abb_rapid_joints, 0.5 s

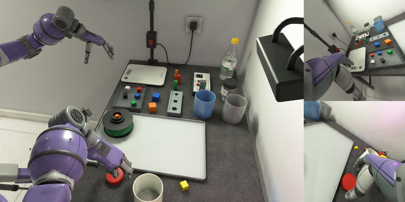R joints 121 57 -93 135 -130 104 -65, 463 -218 43, 0 0 -100, 77 -64 0, 76, tips 14 2 124, 24 92 125, 7 93 125, -10 40 66. L joints 84 62 -22 119 61 -95 36, 527 298 151, 0 0 -100, -100 0 0, 96, tips 15 12 123, 21 -106 124, 4 -106 125, -13 -107 122. Torso joints 258. Base. Camera 444 -609 649, 27 71 -65, 94 -35 0
T_ROB_R: MoveAbsJ [121.4,57.0,-92.6,135.4,-130.0,104.2,-65.2], vmax, fine, tool0;
T_ROB_R: g_MoveTo 75.8;
T_ROB_R: Set_thumb [14.5,1.7,124.2];
T_ROB_R: Set_index [24.0,92.4,125.2];
T_ROB_R: Set_middle [6.8,92.5,125.5];
T_ROB_R: Set_ring [-9.9,40.0,65.7];
T_ROB_L: MoveAbsJ [83.9,61.5,-22.2,118.9,60.7,-94.9,35.8], vmax, fine, tool0;
T_ROB_L: g_MoveTo 96.0;
T_ROB_L: Set_thumb [15.0,12.0,123.1];
T_ROB_L: Set_index [21.1,-105.7,124.2];
T_ROB_L: Set_middle [4.0,-106.2,125.3];
T_ROB_L: Set_ring [-12.5,-106.9,121.5];
Set_torso [257.5];
Set_base [0.0,0.0,0.0];

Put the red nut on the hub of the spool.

T_ROB_R: MoveAbsJ [122.0,57.1,-95.6,135.5,-131.6,102.9,-63.8], vmax, fine, tool0;
T_ROB_R: g_MoveTo 75.9;
T_ROB_R: Set_index [24.0,92.6,125.2];
T_ROB_R: Set_middle [6.8,92.7,125.5];
T_ROB_R: Set_ring [-9.9,40.1,65.6];
T_ROB_L: MoveAbsJ [84.2,61.5,-22.2,118.9,60.8,-95.2,35.8], vmax, fine, tool0;
Set_torso [256.1];
Set_base [0.2,0.1,0.0];
